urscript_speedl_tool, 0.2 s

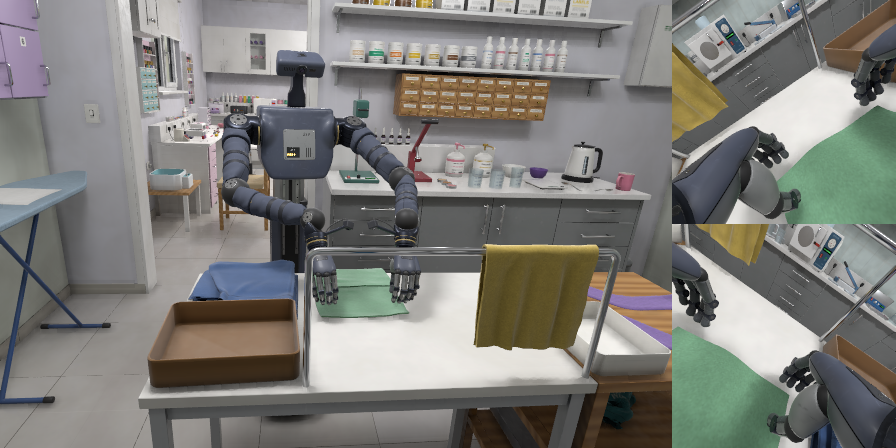R 8 559 1073, 14 99 -1, 18 -4 -98, 45, tips 15 17 124, 21 77 125, 4 77 125, -13 77 121, -28 79 109. L 190 557 1092, -13 99 -5, -4 4 100, 45, tips 15 -17 124, 21 -77 125, 4 -77 125, -13 -77 122, -28 -79 110. Base. Camera 614, 1 31 95, 100 -4 0

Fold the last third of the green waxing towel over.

speedl(in_tool([0.002, 0.002, 0.013, 0.00, 0.00, 0.02]), a=5) # right
rq_move(134) # right
set_thumb([0.001, 0.005, 0.000]) # right
set_index([0.000, 0.000, 0.000]) # right
set_middle([0.000, 0.000, 0.000]) # right
set_ring([-0.001, -0.006, -0.001]) # right
set_little([0.002, -0.005, 0.000]) # right
speedl(in_tool([-0.005, 0.001, 0.014, -0.01, 0.00, -0.07]), a=5) # left
rq_move(135) # left
set_thumb([-0.002, -0.009, -0.002]) # left
set_index([0.000, 0.000, 0.000]) # left
set_middle([0.000, 0.000, 0.000]) # left
set_ring([0.000, 0.005, 0.000]) # left
set_little([0.000, 0.000, 0.000]) # left
set_base([0.000, 0.000, 0.00])
